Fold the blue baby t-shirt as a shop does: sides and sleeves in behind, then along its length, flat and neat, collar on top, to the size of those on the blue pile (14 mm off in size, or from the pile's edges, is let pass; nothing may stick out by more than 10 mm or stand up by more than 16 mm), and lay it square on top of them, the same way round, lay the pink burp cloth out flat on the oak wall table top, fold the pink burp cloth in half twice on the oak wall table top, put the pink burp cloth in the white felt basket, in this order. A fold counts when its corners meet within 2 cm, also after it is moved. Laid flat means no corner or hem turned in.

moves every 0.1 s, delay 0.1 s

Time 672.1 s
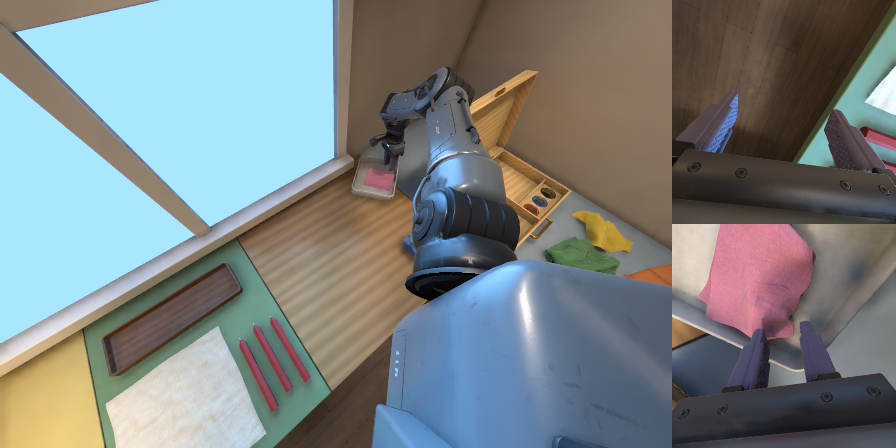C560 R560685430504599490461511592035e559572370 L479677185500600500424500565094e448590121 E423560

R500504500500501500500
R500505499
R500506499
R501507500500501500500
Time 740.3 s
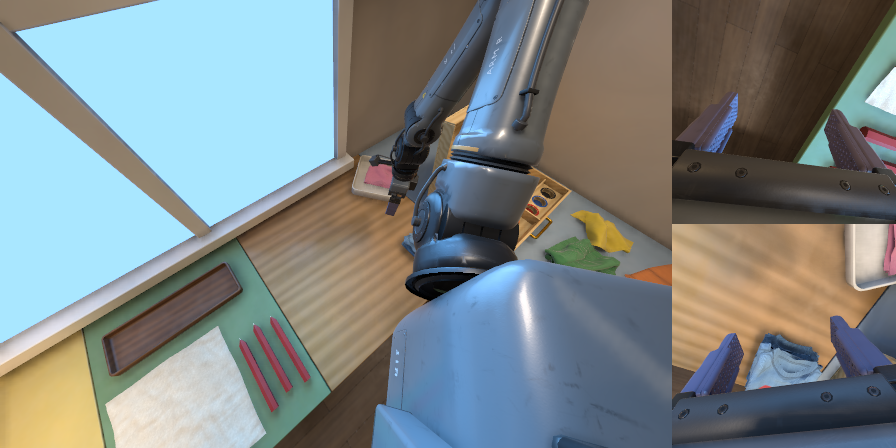C560 R548652359500600500530500595094e559508346 L479677185500600500424500565094e448590121 E423560

done
